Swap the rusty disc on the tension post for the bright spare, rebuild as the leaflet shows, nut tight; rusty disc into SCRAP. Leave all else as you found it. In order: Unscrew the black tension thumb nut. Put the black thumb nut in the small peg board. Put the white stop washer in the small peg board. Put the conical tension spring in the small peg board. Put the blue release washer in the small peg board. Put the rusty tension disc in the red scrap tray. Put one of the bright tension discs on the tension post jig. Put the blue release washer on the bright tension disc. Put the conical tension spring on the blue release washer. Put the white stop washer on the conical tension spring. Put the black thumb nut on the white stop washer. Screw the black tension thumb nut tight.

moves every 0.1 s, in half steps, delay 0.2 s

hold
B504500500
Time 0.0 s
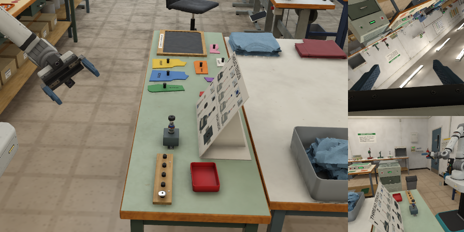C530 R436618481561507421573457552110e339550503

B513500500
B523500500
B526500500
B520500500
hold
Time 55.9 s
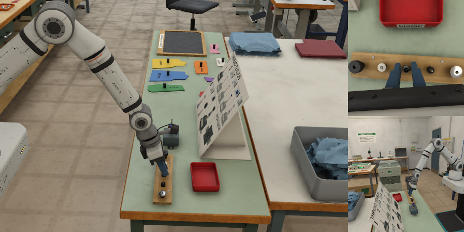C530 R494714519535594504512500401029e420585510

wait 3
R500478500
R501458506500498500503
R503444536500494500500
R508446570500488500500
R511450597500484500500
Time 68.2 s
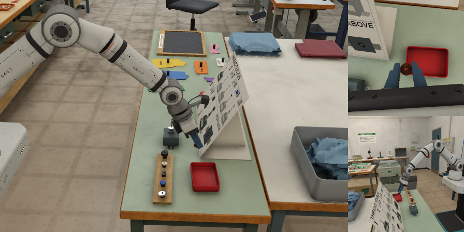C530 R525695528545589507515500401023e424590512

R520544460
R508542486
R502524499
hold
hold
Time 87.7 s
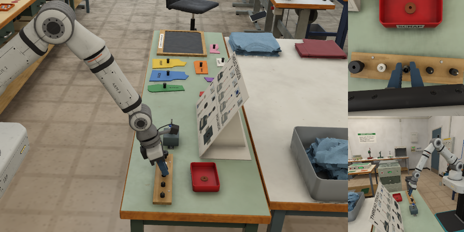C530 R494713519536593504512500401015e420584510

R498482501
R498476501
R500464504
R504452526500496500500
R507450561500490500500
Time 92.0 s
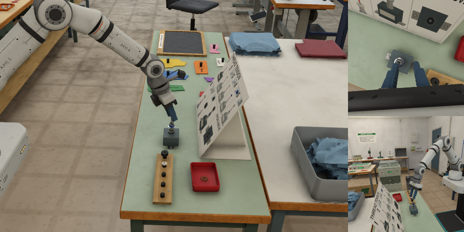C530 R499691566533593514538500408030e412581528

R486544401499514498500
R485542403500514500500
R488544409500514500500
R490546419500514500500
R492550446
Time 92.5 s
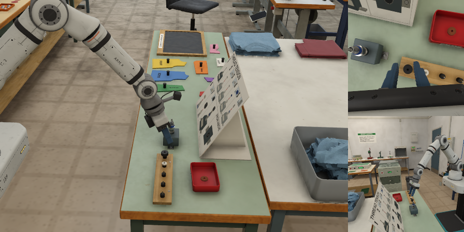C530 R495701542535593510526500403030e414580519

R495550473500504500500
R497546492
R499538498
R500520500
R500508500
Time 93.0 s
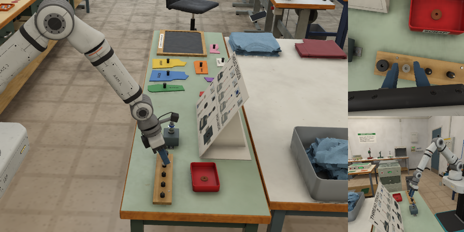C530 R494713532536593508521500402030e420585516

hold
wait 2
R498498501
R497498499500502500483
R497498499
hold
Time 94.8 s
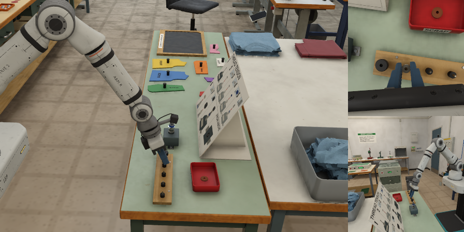C530 R494711532536593508521500402016e418583516

R511444571500490500500
R513446593500486500500
R513450600500484500500
R514452602500484500500
R515456604500484500500
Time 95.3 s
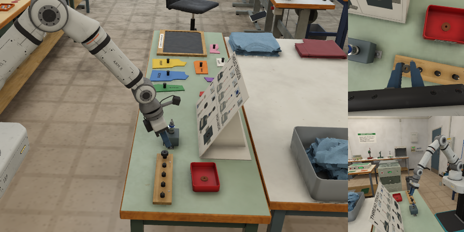C530 R496698547535593510528500404016e412579522

R513466605502484499500
R513478600502484499500
R510498576500486500500
R506510551500490500500
R503510524
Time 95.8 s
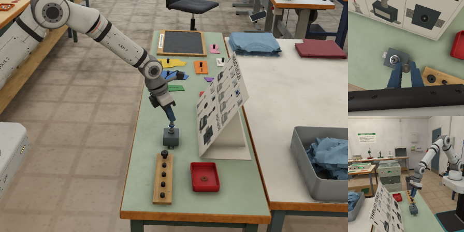C530 R500690574533593515542499409016e412583533

hold
hold
hold
hold
hold
R500510500
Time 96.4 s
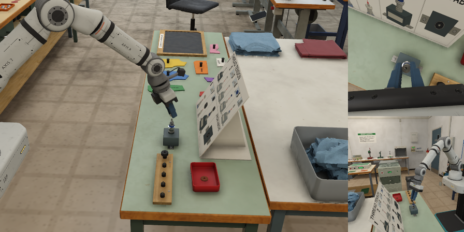C530 R500691577533593516544500410016e413584534

R500518500
R500522500
R499520498
R499518498
R499522498500500500514
hold
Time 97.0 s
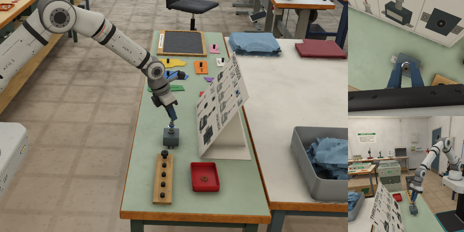C530 R500694577534593516544500410016e414586535

R500512500
hold
hold
hold
hold
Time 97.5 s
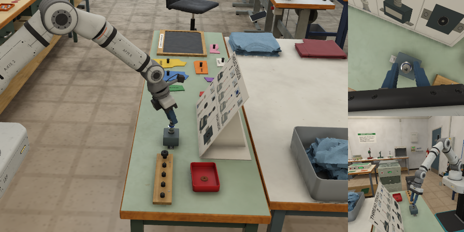C530 R500697577534593516544500410030e415587535

R500498500
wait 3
R499482498
R499466494498498501506
R496462479496488505500
R492476465490480511500
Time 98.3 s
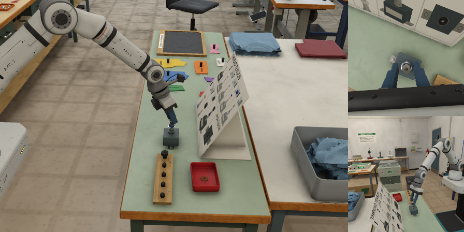C530 R500694576533593516544500410034e413585534

R492492456488474515500
R490502457488472515500
R487516449488470515500
R488526442486470516500
R487538433486470516500
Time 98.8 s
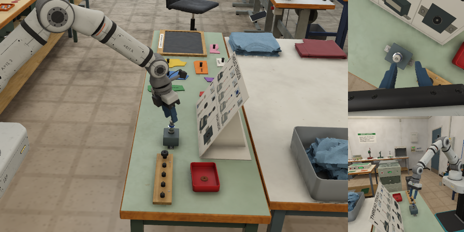C530 R498692567522597513560497420036e415584529

R486546431486470516500
R486550431486470516500
R486550436485470514500
R487552449489474512500
R491552466492482510500
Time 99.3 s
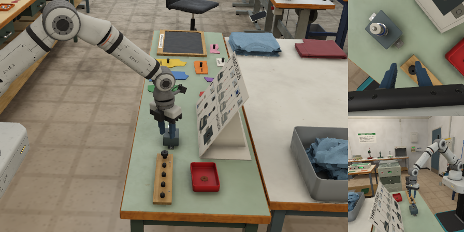C530 R494703549505600504581499442036e421590525

R496548482494490506500
R499540494
R500522500
hold
R500500500
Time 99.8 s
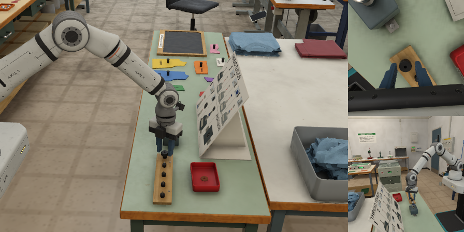C530 R493714545500600500586500449036e426596525

hold
hold
R500498500500500500464
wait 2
R500500500
hold
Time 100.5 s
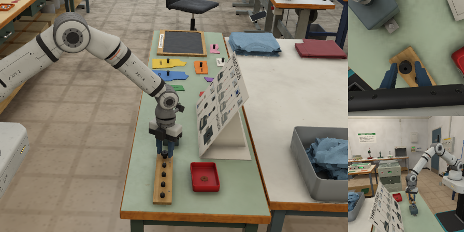C530 R493714545500600500586500449026e426596525

hold
R500496500
R500490500
R500484500
R498482501
R498476501
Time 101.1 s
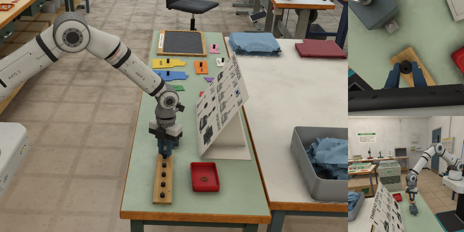C530 R493712545500600500586500449023e425595524

R501466502
R501462506500494500500
R502464511500482500500
R503470520500470500500
R505470527500464500500
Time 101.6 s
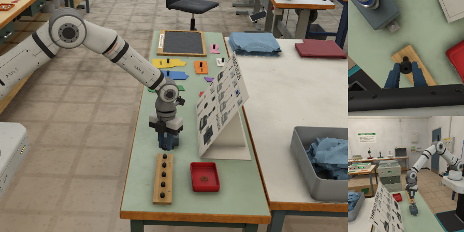C530 R493706545500600500587500451023e423591524

R506470532500464500500
R506472532500464500500
R506474532500462500500
R504476533500462500500
R505474535500462500500
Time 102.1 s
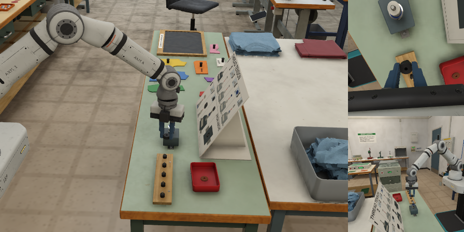C530 R495698552500600500598500480023e421591527

R506474536500464500500
R507474538500462500500
R507478538500462500500
R507480534500462500500
R505484530501462502500
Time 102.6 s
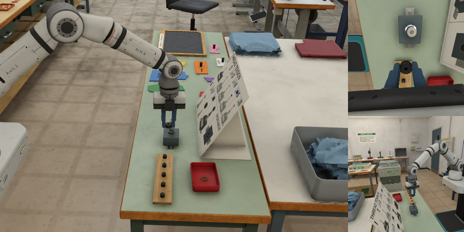C530 R496692561500600500599500514023e420591531

R505488527502462499500
R505494523500462500500
R504496521500464500500
R503498524500464500500
R504498526502464499500
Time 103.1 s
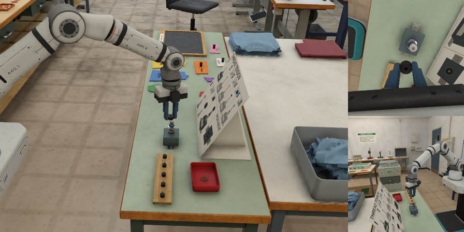C530 R497689568500600500589500545023e420594535

R503502528500462500500
R505506527500466500500
R504512521500474500500
R503510512500482500500
hold
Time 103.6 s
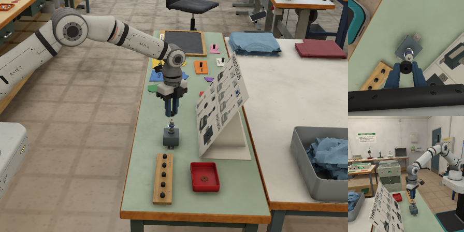C530 R499690575500600500571500570023e422597538

hold
hold
hold
R498508501
R498518501
R498522501
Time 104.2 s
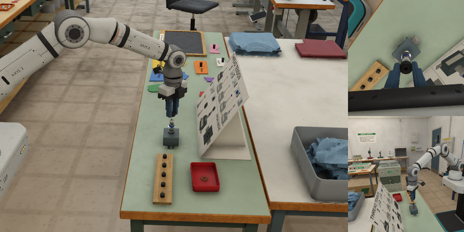C530 R499692576500600500567500574023e422598538

R500516500
hold
hold
R498502501500546500500
R498502501500590500500
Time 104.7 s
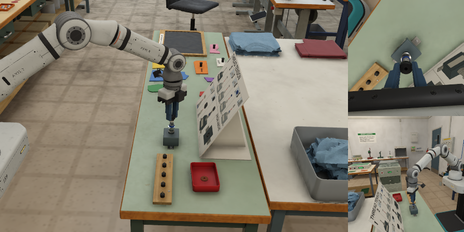C530 R499694576500600500567500574023e423600539

R498502501500614500500
R498502501500616500500
R498502501500618500500
R498502501500618500500
R498502501500618500500
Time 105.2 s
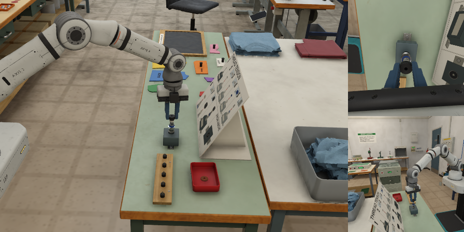C530 R499694576500600500600500494023e423600539

R498502501500618500500
R498502501499618498500
R498502501499618498500
R498502501499618498500
R498502501500618500500
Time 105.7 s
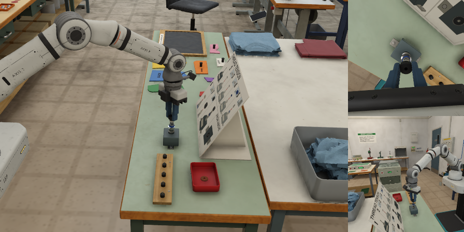C530 R499694576500600500548500412023e423600539

R498502501500618500500
R498502501500618500500
R498502501500618500500
R498502501500618500500
R498502501500618500500
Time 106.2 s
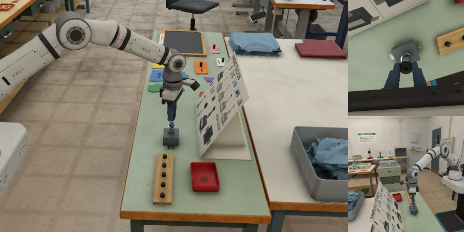C530 R499694576500600500442500418023e423599539

R498502501498618501500
R498502501498618501500
R498502501500618500500
R498502501500618500500
R500502500500618500500
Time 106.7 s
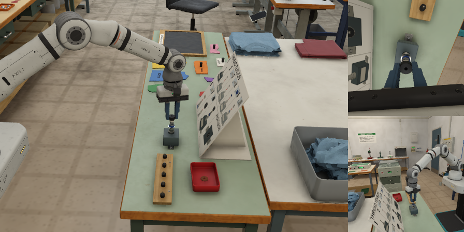C530 R499694576500600500400500496023e423599539

R500502500500618500500
R500502500500610500500
R500502500498572501500
R500502500498530501500
hold
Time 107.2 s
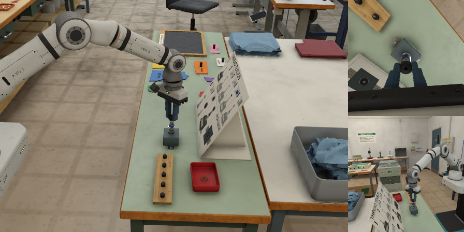C530 R499694576500600500437500578023e423600539

R498502501500500500500
hold
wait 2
R500502500500500500510
R500502500500500500508
hold
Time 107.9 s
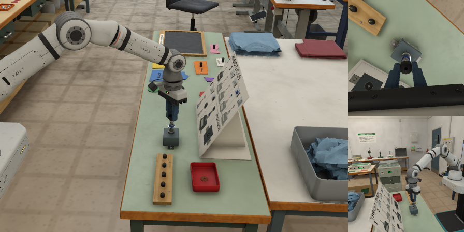C530 R499695576500600500438500578026e423600539

hold
R497500499500476500500
R498500501500434500500
R500498500500400500500
R500498500500388500500
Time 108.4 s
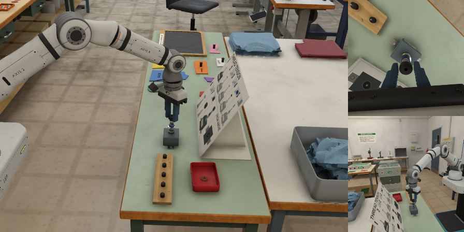C530 R498695576500600500424500565031e423600539

R500498500500388500500
R500500500500388500500
R500498500500388500500
R499500498501386502500
R500498500501386502500
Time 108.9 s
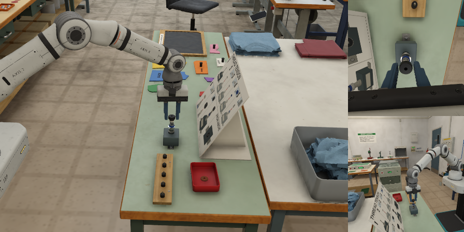C530 R499695576500600500404500474031e423600539

R500500500500388500500
R500500500500388500500
R500500500500388500500
R500498500500386500500
R500500500500386500500
